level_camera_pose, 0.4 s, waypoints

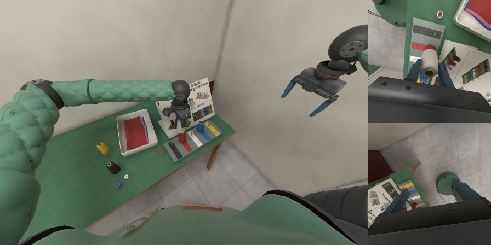R 452 334 373, 0 100 0, 43 0 -90, 110. L -19 525 434, -1 100 -1, -55 0 84, 40. Base. Head -8 50. Camera 746, 0 77 64, 100 0 0
R613583343500600500543500410110 L495631359499600499445500584040 B500500500 E500500

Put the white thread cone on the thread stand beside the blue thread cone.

R613584343 L511635370500600500445500584035
